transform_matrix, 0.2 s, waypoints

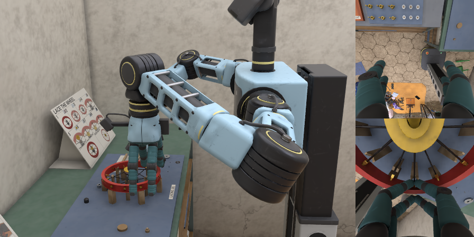R 397 -230 90, -21 -11 -97, 50 -87 -1, 0, tips 18 -8 129, 19 7 129, -19 6 128, -19 -5 129. L 331 340 334, 0 0 -100, 0 -100 0, 112, tips 19 66 131, 19 -66 131, -19 -66 131, -19 66 131. Base. Camera 202 1058 683, 8 -95 -30, -100 -8 -2
right matrix: 0.841 0.499 -0.210 0.397 0.487 -0.866 -0.111 -0.230 -0.237 -0.009 -0.971 0.090; gripper: 0.000; thumb: 0.018 -0.008 0.129; index: 0.019 0.007 0.129; middle: -0.019 0.006 0.128; ring: -0.019 -0.005 0.129
left matrix: 1.000 0.000 -0.002 0.331 0.000 -1.000 0.001 0.340 -0.002 -0.001 -1.000 0.334; gripper: 0.112; thumb: 0.019 0.066 0.131; index: 0.019 -0.066 0.131; middle: -0.019 -0.066 0.131; ring: -0.019 0.066 0.131
base: 0.000 0.000 0.000

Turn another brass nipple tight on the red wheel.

right matrix: 0.802 0.531 -0.275 0.398 0.554 -0.833 0.006 -0.232 -0.226 -0.157 -0.962 0.090; thumb: 0.018 0.001 0.126; index: 0.019 -0.008 0.122; middle: -0.019 -0.006 0.123; ring: -0.019 0.006 0.123
